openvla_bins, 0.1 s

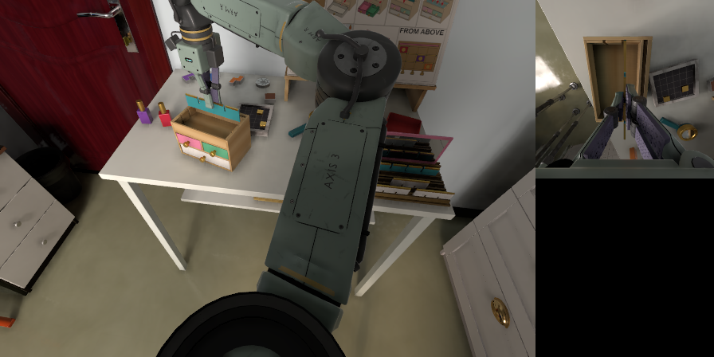R -141 -194 650, 1 64 77, 44 -69 57, 2. Base. Camera 542, 0 -64 -77

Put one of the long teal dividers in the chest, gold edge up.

127 128 128 128 128 128 0 128 128 128
